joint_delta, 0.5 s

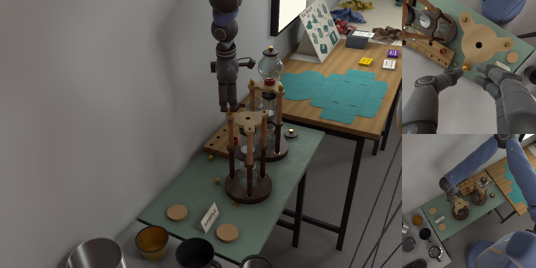R joints 106 11 -118 109 -70 5 71, 664 22 321, 4 -14 -99, -40 90 -14, 24, tips 0 -24 176, 15 23 178, -15 22 178. Torso joints 932. Base. Camera 163 998 946, 44 -70 -56, -87 -50 -7

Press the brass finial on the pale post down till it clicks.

R520429458496488487555501t500500500i500500500m500501500 B500500500
